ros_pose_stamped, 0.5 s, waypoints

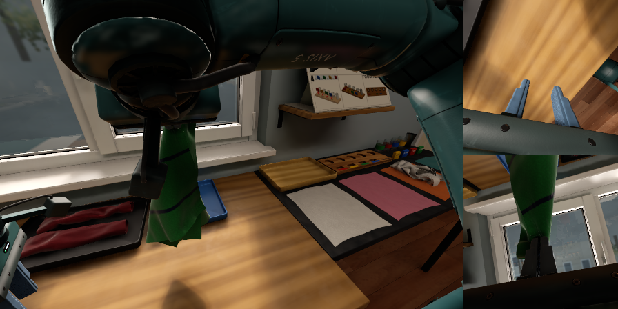R 408 -17 396, 88 -1 -47, 1 100 -1, 2. L 344 238 151, -1 0 -100, -94 -35 0, 36. Base. Head -17 26. Camera 117 -27 470, 86 -27 -44, -30 -95 0
right_pose: {position: {x: 0.4080, y: -0.0166, z: 0.3960}, orientation: {x: 0.001, y: 0.859, z: -0.004, w: 0.513}}
right_gripper: {position: 0.0020}
left_pose: {position: {x: 0.3438, y: 0.2380, z: 0.1513}, orientation: {x: 0.821, y: -0.572, z: -0.003, w: 0.000}}
left_gripper: {position: 0.0355}
base: {forward: 0.0000, left: 0.0000, turn_left: 0.000}
head: {pan: -0.301, tilt: 0.452}

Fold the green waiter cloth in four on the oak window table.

right_pose: {position: {x: 0.4073, y: -0.0122, z: 0.3940}, orientation: {x: 0.002, y: 0.862, z: -0.002, w: 0.506}}
right_gripper: {position: 0.0000}
left_pose: {position: {x: 0.3437, y: 0.2376, z: 0.1512}, orientation: {x: 0.819, y: -0.573, z: -0.002, w: -0.001}}
base: {forward: -0.0001, left: -0.0003, turn_left: 0.000}
